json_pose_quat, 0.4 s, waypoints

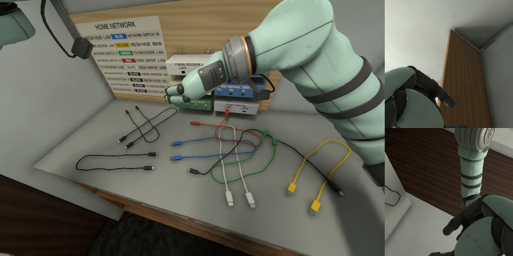R 470 140 281, 43 79 -43, -88 48 1, 16, tips 12 20 105, 13 60 105, 6 36 62. L 505 180 500, 97 -13 21, 21 88 -42, 16, tips 13 -19 104, 13 -59 105, 5 -36 62. Base. Head 17 27. Camera 245 28 416, 67 25 -70, 27 -96 -9
{"right": {"position": [0.470, 0.140, 0.281], "rotation": [0.456, -0.428, 0.730, 0.274], "gripper": 0.016, "thumb": [0.012, 0.020, 0.105], "index": [0.013, 0.060, 0.105], "middle": [0.006, 0.036, 0.062]}, "left": {"position": [0.505, 0.180, 0.500], "rotation": [0.744, -0.097, 0.623, -0.221], "gripper": 0.016, "thumb": [0.013, -0.019, 0.104], "index": [0.013, -0.059, 0.105], "middle": [0.005, -0.036, 0.062]}, "base": [0.000, 0.000, 0.000], "head": [0.291, 0.476]}

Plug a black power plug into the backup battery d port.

{"right": {"position": [0.435, 0.112, 0.118], "rotation": [0.303, -0.614, 0.679, 0.265], "thumb": [0.013, 0.019, 0.105], "index": [0.013, 0.059, 0.105]}, "left": {"middle": [0.005, -0.037, 0.062]}}
